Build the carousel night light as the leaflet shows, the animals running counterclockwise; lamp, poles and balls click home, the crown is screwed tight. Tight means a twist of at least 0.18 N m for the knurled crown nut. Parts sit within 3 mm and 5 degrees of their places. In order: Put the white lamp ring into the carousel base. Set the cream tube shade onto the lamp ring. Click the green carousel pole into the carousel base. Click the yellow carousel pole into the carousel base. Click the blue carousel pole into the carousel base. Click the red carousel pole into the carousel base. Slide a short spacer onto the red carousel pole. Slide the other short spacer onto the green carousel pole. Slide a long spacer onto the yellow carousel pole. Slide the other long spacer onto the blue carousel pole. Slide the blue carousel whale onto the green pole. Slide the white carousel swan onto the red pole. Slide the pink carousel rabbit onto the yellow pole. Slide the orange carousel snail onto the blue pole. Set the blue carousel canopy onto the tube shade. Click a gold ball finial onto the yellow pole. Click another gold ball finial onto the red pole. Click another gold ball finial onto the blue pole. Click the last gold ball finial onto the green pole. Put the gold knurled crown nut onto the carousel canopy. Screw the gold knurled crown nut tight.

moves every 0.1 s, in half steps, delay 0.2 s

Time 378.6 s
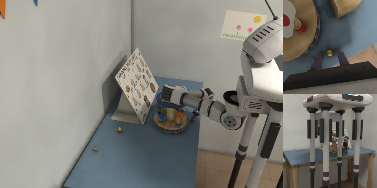C531 R598777633474595516553500585042e546690573

hold
hold
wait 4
R500496500
R500488500
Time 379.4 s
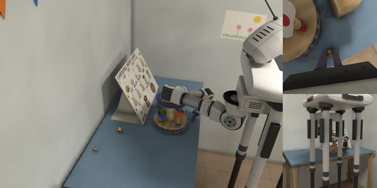C531 R598777633474595516553500585019e546690573

R500480500
R499468499
R500456497
R503442492
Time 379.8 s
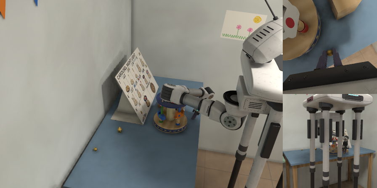C531 R598774633474595516553500585019e545689573

R505434482
R506434465500498500500
R508438449
R506444438500498500500
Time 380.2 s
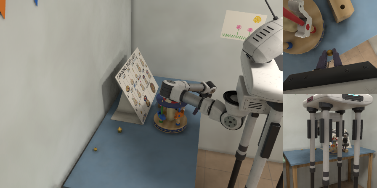C531 R598761630474595516552500585019e544682570

R502446431
R491442427499496501500
R480438430
R462434440499496499500
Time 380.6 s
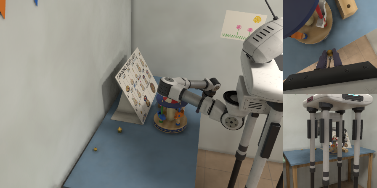C531 R599748617474595516551499586019e540675563

R449432452
R435434467499496501500
R426440480499496501500
R424448493
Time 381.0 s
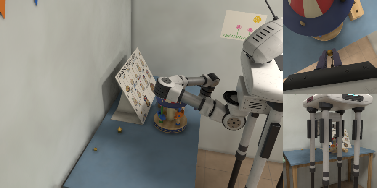C531 R592736605474595516549499587019e534666546

R429456499500498500500
R445466504
R461478505
R477488504
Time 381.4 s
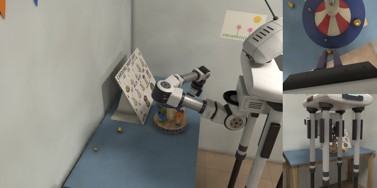C531 R575723603473595514547500588019e531662529

R489494502
hold
hold
R500500500
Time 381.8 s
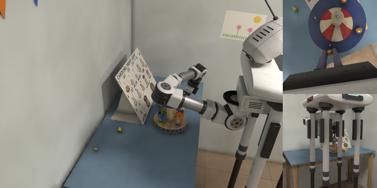C531 R571721603473595514547500588019e531662525

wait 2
R497502503
R491504505
R484506509
R479508513
R482510510
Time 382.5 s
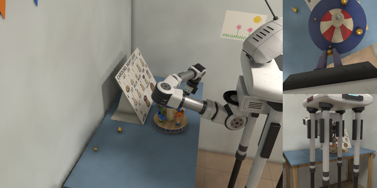C531 R570721604473595514547500588019e531662525

R488510508
R494510503
R500512500
R500512500
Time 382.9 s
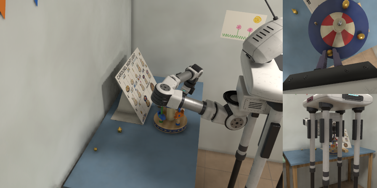C531 R567723606473595514547500588019e530663524

R500510500
R500512500
R500512500
R500510500
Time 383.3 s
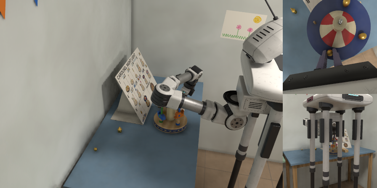C531 R567725606473595515547500588019e530664525

hold
hold
R500510500
R500516500
R499520499
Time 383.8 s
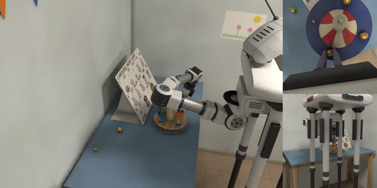C531 R567727606473595515547500588019e530665525

R499520499
R499516499
R499506499
R499498499
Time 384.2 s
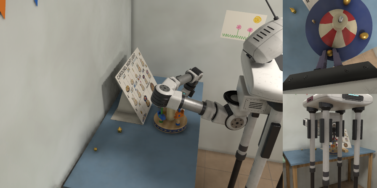C531 R567728606472595515547500588019e530665525

R499492499
R499490499
hold
hold
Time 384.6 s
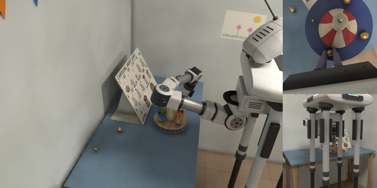C531 R567728606473595514548500588019e530665525

R500494500
R500498500501500501514
R500500500
hold
hold
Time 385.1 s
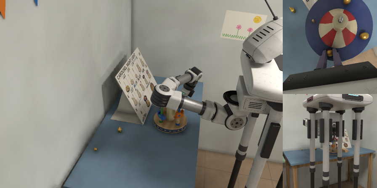C531 R567728606473595515548500588019e530665525

hold
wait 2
R501498499
R501494499
R504484496
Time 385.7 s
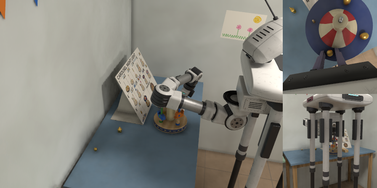C531 R567727606473595515548500588033e530665525

R505474493
R504466486500498500500
R496464477499498501510e501490477
R479478462499496501500
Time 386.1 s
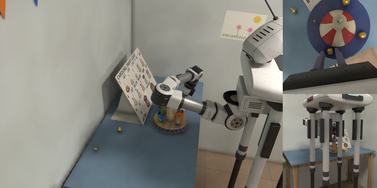C531 R567724605473595515548500588033e530664524

R462496451499494499500
R444514440500494500500
R433526434500494500500
R426532432500492500500
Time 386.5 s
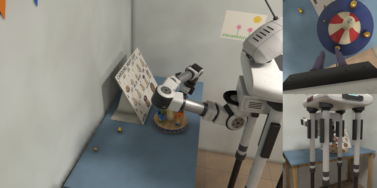C531 R563719598472595514545500589041e530663515

R423534435500492500500
R420534438500492500500
R418534439500492500500
R415536442500492500500
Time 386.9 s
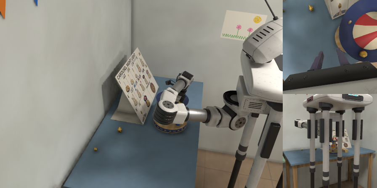C531 R548726584472595512540500592043e532669492

R414536446500492500500
R412536450499490501500
R410536454499490501500
R412534458500492500500
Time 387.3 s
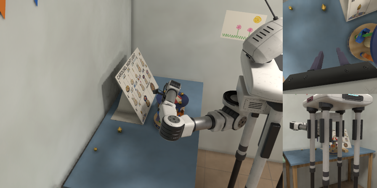C531 R530733571471595511535500594043e538676475

R411532461501492501500
R408534464501492501500
R405536467500492500500
R402536472500492500500
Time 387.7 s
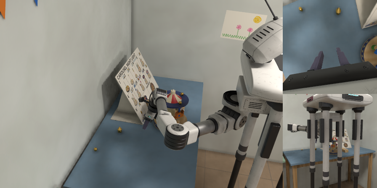C531 R511741562471595509529500596043e542681468

R402536475500492503500
R401534479500492503500
R400534482500492500500
R400534488500492500500
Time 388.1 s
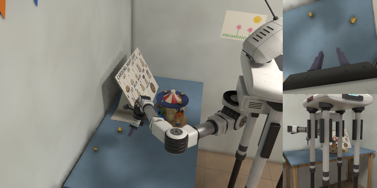C531 R490749555470595507523500597043e542685468

R400534490501492501500
R401534495501492501500
R401532498500492503500
R405530502500492503500
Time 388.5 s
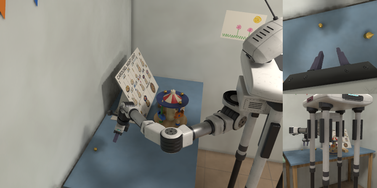C531 R469756551470595505517500599043e538690475

R412528504501492501500
R430522503
R450514504500496503500
R471506504
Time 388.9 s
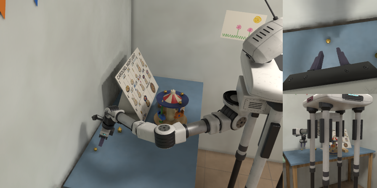C531 R449763550470595503511500599043e532695488

R487502504
R494500503500500500500
hold
hold
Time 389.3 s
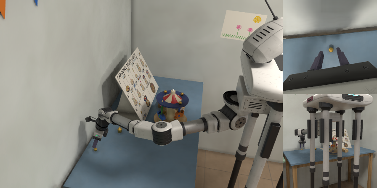C531 R441766550469595503510500600043e530697494

hold
hold
R500504500
R501510501
R501522501
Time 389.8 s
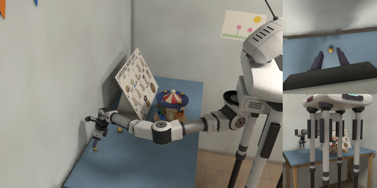C531 R441765551469595503510500600043e530697495

R501532501
R501538501
R500538500
R500530500
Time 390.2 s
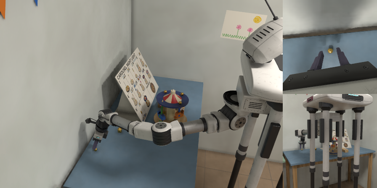C531 R441769551469595503510500600043e530699496

R499520501
R500510500
hold
hold
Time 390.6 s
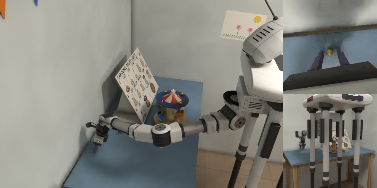C531 R441776551469595503510500600043e530702497

hold
R500500500500500500460
R500500500500500500460
R500500500500500500460
R500500500500500500466
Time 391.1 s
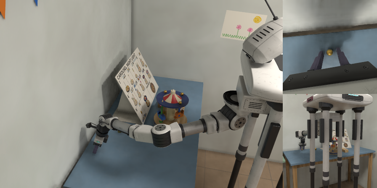C531 R441777551469595503510500600041e530703497

hold
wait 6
R500498500
R501490501
R504482504
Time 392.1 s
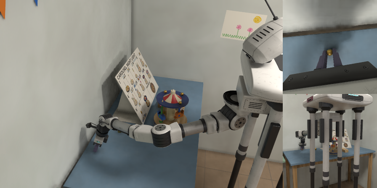C531 R441777551469595503510500600018e530703497

R512474508
R522466515500498500500
R538458525
R558454537
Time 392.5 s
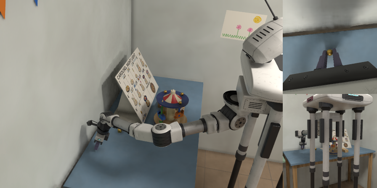C531 R443773552469595503510500600018e530701496

R571454546501498499500
R579456552500496497500
R585454556499496499500e500476494
R586454557e499482501
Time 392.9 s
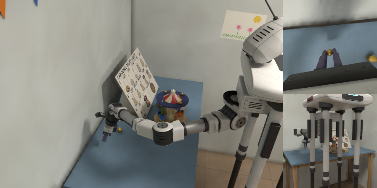C531 R456763561469595503508500600019e531695491

R585454556501496499500
R585456556
R582458555499496499500
R578458554
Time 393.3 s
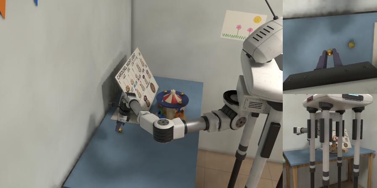C531 R474753573469595502505500600019e531690490

R581458554499498499500
R584456554501496499500
R585456556
R585454556499498499500
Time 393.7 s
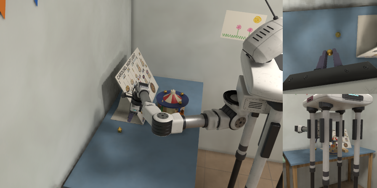C531 R491744584469595501503500600019e530685495

R585454556499496499500
R585456556
R585456556500496500500
R584456554
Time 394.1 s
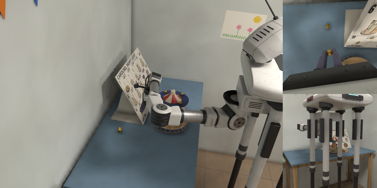C531 R509734596469595500500500600019e528679505

R575460551499498499500
R567466545499498499500
R552472534500498500500
R538480525500498500500
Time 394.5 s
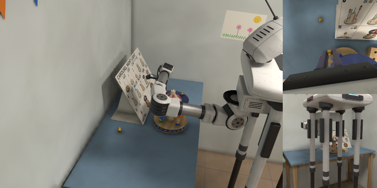C531 R526725608469595499498500600019e528674518

R523488517
R511494509
R504498502
hold
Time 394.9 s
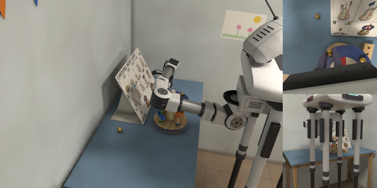C531 R534721613469595499497500600019e529670526

R500500500
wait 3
R503500500
R507502499
R516504497
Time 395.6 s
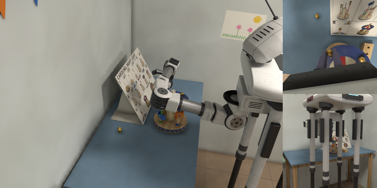C531 R534721613469595499497500600019e529670527

R524506497
R524508497
R520508498500502500500
R513508499
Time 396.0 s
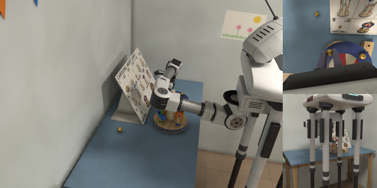C531 R538722612469595499497500600019e529670527

R506510500
R500510500
R500510500
R500510500
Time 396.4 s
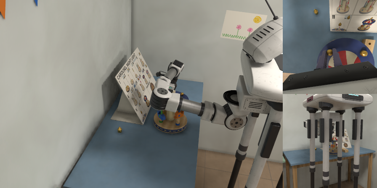C531 R540724612469595499498500600019e529671528

R500512500
R500512500
R500510500
R500506500
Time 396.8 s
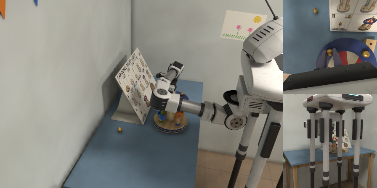C531 R540726612469595499498500600019e529672528

R500504500
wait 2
R500510500
R500516500
R500520500
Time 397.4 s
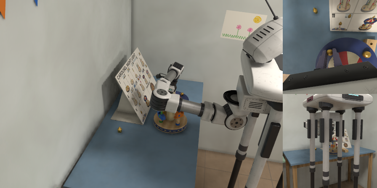C531 R540727612469595499498500600019e529673528

R500522500
R500516500499500499500
R499508499
R497500500
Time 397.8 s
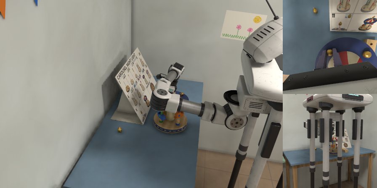C531 R540728612468595500497500600019e529673528

R497494500
R500492500
hold
hold
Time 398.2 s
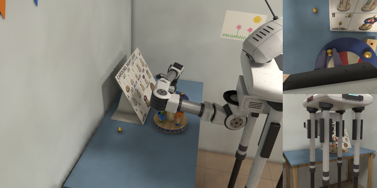C531 R540727612469595499498500600019e529673528

R500496500
R500498500501500501514
R500500500
hold
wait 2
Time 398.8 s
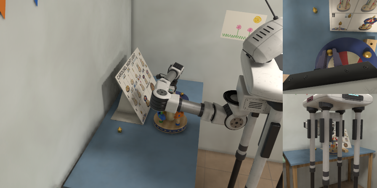C531 R540727612469595500498500600019e529673528

hold
hold
R500498500
R500494500
R501488499
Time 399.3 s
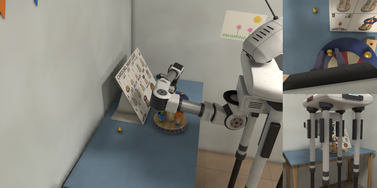C531 R540727612469595500498500600033e529673528

R499482499499498499517
R486476494499496496500
R469474490500494494500
R450480486502490493500
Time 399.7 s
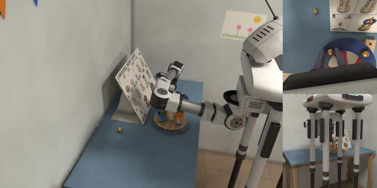C531 R540724612469595499497500600033e529671528

R431488484500488492500
R415496480501486489500e496518471
R405498478502484487500
R405502478502484487500
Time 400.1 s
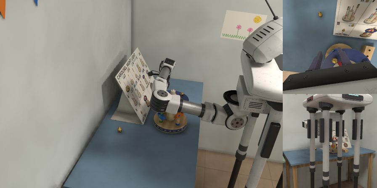C531 R528721609475597497489500599050e528671523

R409504480503484489500
R412514480502484490500
R413526481502486490500
R423542483503488492500
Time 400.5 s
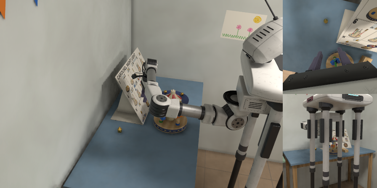C531 R508721604485599497477500597050e528675518

R434558487503488492500
R443574487502490493500
R444586489503492495500
R447590489503492495500
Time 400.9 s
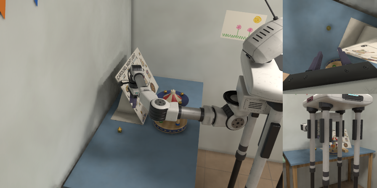C531 R492731600493600497468500595050e527680517

R450586489502490496500
R454582490502492496500
R458576492503492497500
R466558493503494497500
